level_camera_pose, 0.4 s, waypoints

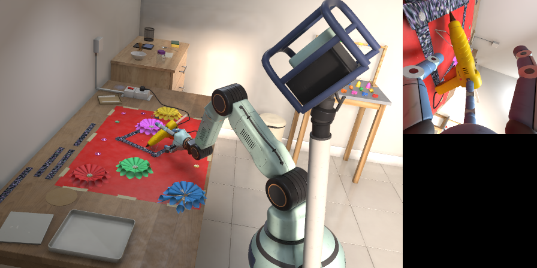R -43 875 1678, -59 18 79, 8 -96 28, 106, tips 0 -62 148, 78 45 143, -27 16 148. Base. Camera 1722, 6 45 89, 99 -13 0
R489719670441518579508404528106t500500500i500500500m500500500 B500500500

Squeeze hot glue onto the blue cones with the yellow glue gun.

R505723676448519584515406530104t500502499m502499499
